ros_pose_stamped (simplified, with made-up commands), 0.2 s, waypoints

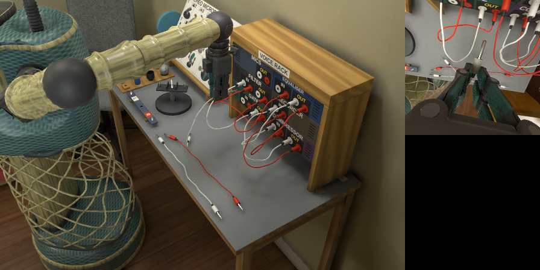R 703 -120 1081, 1 0 -100, 54 -84 1, 13. Camera 834 -1209 1827, -13 75 -65, 99 15 -3
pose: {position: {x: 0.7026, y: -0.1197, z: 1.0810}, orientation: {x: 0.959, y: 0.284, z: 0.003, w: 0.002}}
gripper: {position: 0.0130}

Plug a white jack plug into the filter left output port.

pose: {position: {x: 0.7406, y: -0.0918, z: 1.0481}, orientation: {x: 0.944, y: 0.330, z: 0.008, w: -0.002}}
gripper: {position: 0.0000}
